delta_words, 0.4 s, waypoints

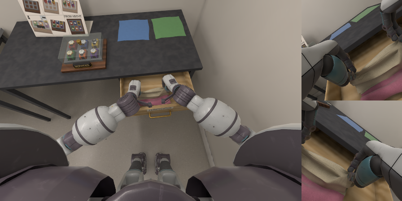R 99 706 414, -6 97 24, -23 -24 94, 0, tips 22 53 151, 29 71 154, 6 69 152. L -84 704 376, 0 97 24, 4 24 -97, 0, tips 22 -53 151, 30 -68 153, 6 -68 153. Base. Head 0 66. Camera 1522, 0 91 41, 100 0 0

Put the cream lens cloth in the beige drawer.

R left 4 down 28 away 30 tipaway 5 tipleft 1t502510497i500492497m500498499 L left 5 down 28 away 31 tipaway 5t501488496i500509497m499502499 B500500500 E499500
